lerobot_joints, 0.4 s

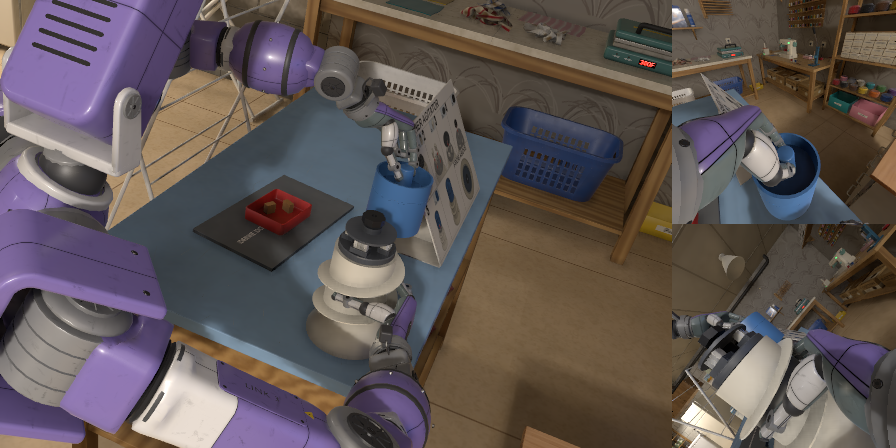R joints 92 25 -96 71 -141 -30 -66, 571 104 116, -24 97 -2, 97 24 10, 96, tips 14 -14 122, 20 104 125, 4 101 127, -13 116 116. L joints 139 52 -108 85 81 -47 74, 680 235 257, 21 -46 -86, -91 -40 0, 11, tips 15 -30 123, 15 -67 125, 6 -44 64, -10 -42 57. Torso joints 399. Base. Camera 37 -702 807, 42 75 -52, 91 -39 17
{"right_j1.pos": 92.1, "right_j2.pos": 24.9, "right_j3.pos": -95.8, "right_j4.pos": 71.3, "right_j5.pos": -141.1, "right_j6.pos": -29.9, "right_j7.pos": -65.6, "right_grip.pos": 100, "right_thumb_x.pos": 14.5, "right_thumb_y.pos": -14.0, "right_thumb_z.pos": 122.3, "right_index_x.pos": 20.3, "right_index_y.pos": 103.6, "right_index_z.pos": 124.9, "right_middle_x.pos": 3.6, "right_middle_y.pos": 100.6, "right_middle_z.pos": 126.9, "right_ring_x.pos": -13.0, "right_ring_y.pos": 116.3, "right_ring_z.pos": 116.0, "left_j1.pos": 138.7, "left_j2.pos": 51.5, "left_j3.pos": -107.9, "left_j4.pos": 84.8, "left_j5.pos": 81.0, "left_j6.pos": -46.8, "left_j7.pos": 74.0, "left_grip.pos": 11, "left_thumb_x.pos": 15.2, "left_thumb_y.pos": -29.6, "left_thumb_z.pos": 123.4, "left_index_x.pos": 14.8, "left_index_y.pos": -66.6, "left_index_z.pos": 125.1, "left_middle_x.pos": 6.2, "left_middle_y.pos": -44.0, "left_middle_z.pos": 63.7, "left_ring_x.pos": -10.1, "left_ring_y.pos": -41.8, "left_ring_z.pos": 56.8, "t1.pos": 399.0, "forward.pos": 0.0, "left.pos": 0.0, "turn_left.pos": 0.0}

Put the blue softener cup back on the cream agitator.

{"right_j1.pos": 92.2, "right_j2.pos": 25.0, "right_j3.pos": -95.8, "right_j4.pos": 71.6, "right_j5.pos": -141.0, "right_j6.pos": -29.7, "right_j7.pos": -65.6, "right_grip.pos": 89, "right_thumb_x.pos": 14.4, "right_thumb_y.pos": 13.8, "right_thumb_z.pos": 127.3, "right_index_x.pos": 20.6, "right_index_y.pos": 96.1, "right_index_z.pos": 127.4, "right_middle_x.pos": 4.7, "right_middle_y.pos": 88.4, "right_middle_z.pos": 127.3, "right_ring_x.pos": -12.3, "right_ring_y.pos": 112.4, "right_ring_z.pos": 117.5, "left_j1.pos": 147.7, "left_j2.pos": 49.9, "left_j3.pos": -102.0, "left_j4.pos": 83.9, "left_j5.pos": 96.0, "left_j6.pos": -57.0, "left_j7.pos": 59.1, "left_grip.pos": 0, "left_thumb_x.pos": 21.3, "left_thumb_y.pos": -71.9, "left_thumb_z.pos": 101.0, "left_index_x.pos": 24.8, "left_index_y.pos": -20.6, "left_index_z.pos": 98.2, "left_middle_x.pos": 6.2, "left_middle_y.pos": -45.0, "left_middle_z.pos": 62.7, "left_ring_x.pos": -10.1, "left_ring_y.pos": -42.8, "left_ring_z.pos": 55.8, "t1.pos": 398.3, "forward.pos": 0.0, "left.pos": 0.0, "turn_left.pos": 0.0}
